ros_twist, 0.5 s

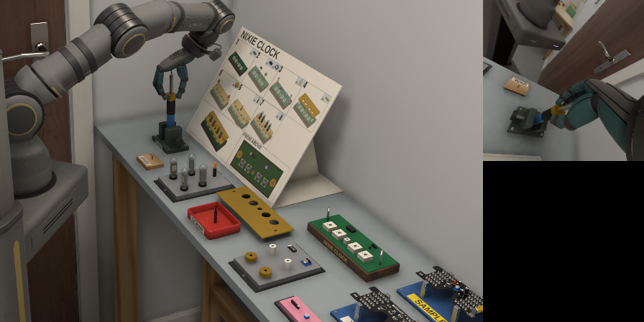R 464 -182 936, 0 0 -100, -37 93 0, 19, tips 12 21 105, 20 53 105, 5 54 106. Camera -1170 -741 1659, 87 20 -46, 25 -97 6

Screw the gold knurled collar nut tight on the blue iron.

twist: {linear: {x: 0.001, y: 0.000, z: 0.001}, angular: {x: 0.00, y: 0.00, z: -2.01}}
gripper: {position: 0.002}
thumb: {thumb_x: 0.002, thumb_y: 0.030, thumb_z: -0.007}
index: {index_x: -0.002, index_y: -0.006, index_z: -0.003}
middle: {middle_x: 0.000, middle_y: -0.011, middle_z: -0.005}
